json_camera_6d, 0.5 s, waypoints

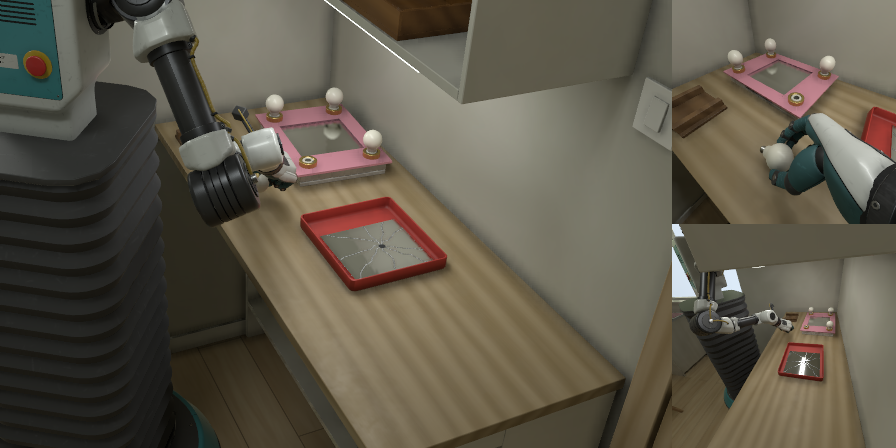R -165 -92 1890, -47 48 74, 71 -28 64, 36, tips 16 20 124, 24 71 125, 6 71 125, -10 42 56, -22 41 52. Base. Camera 1033, 6 -83 -55
{"arm": {"position": [-0.165, -0.092, 1.890], "rotation": [-0.517, -0.829, 0.214, 0.715, -0.280, 0.641], "gripper": 0.036, "thumb": [0.016, 0.020, 0.124], "index": [0.024, 0.071, 0.125], "middle": [0.006, 0.071, 0.125], "ring": [-0.010, 0.042, 0.056], "little": [-0.022, 0.041, 0.052]}, "base": [0.000, 0.000, 0.000]}

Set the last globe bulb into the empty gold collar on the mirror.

{"arm": {"position": [-0.129, -0.133, 1.909], "rotation": [-0.918, -0.371, 0.139, 0.288, -0.387, 0.876], "gripper": 0.021, "thumb": [0.018, 0.045, 0.118], "index": [0.022, 0.058, 0.122], "middle": [0.006, 0.060, 0.121], "ring": [-0.010, 0.042, 0.056], "little": [-0.021, 0.040, 0.052]}, "base": [0.000, 0.000, 0.000]}
